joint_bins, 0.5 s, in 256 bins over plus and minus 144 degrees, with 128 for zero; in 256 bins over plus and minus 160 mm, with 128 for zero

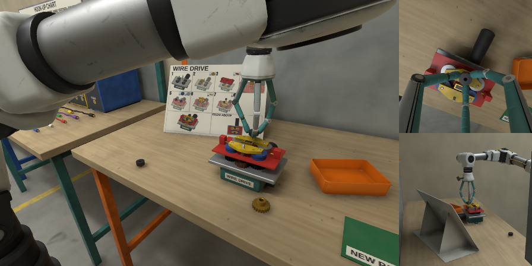R joints -41 112 49 92 -76 89 -65, 518 -415 953, 0 0 -100, -13 -99 0, 22, tips 0 -18 199, 15 8 199, -14 9 199. Torso joints 268. Base. Camera -4 -593 1205, 74 52 -42, 55 -83 -5

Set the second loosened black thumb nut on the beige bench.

126 127 131 128 127 129 73 10 128 128 128 128 128 128 128 128 128 128 128 128 128
